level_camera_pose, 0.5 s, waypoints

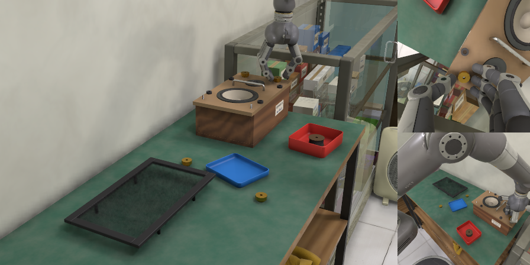R 263 528 1661, -3 100 0, -100 -3 1, 33, tips 0 -29 176, 30 26 178, 0 27 178, -30 27 178. Base. Camera 683, 0 41 91, 100 1 0
R566632665497600500400497501033t500500500i500500500m500500500r500500500 B500500500

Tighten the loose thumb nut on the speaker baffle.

R566633666498600497438497422033
